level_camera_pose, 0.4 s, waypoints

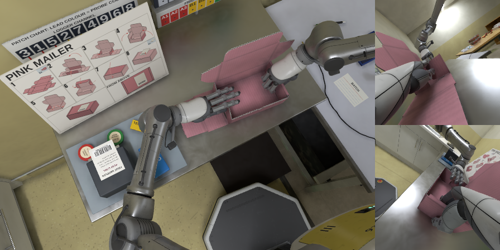R 307 953 413, 5 100 1, -92 5 -38, 8, tips 17 42 132, 25 66 134, 7 66 134, -12 66 131. L 90 989 325, 52 83 19, -77 56 -32, 39, tips 30 -104 101, 29 -153 106, 5 -166 110, -19 -156 105. Base. Camera 975, 0 96 28, 100 0 0
R577738353505600501408505462008t500500500i500500500m500500500r500500500 L523747331552583519423556468039t500500500i500500500m500500500r500500500 B500500500

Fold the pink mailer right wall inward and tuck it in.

R577739353505600501408505462033t497484501i500515500m500513500r500510500 L523748331552584519423555467036t500499499i501504504
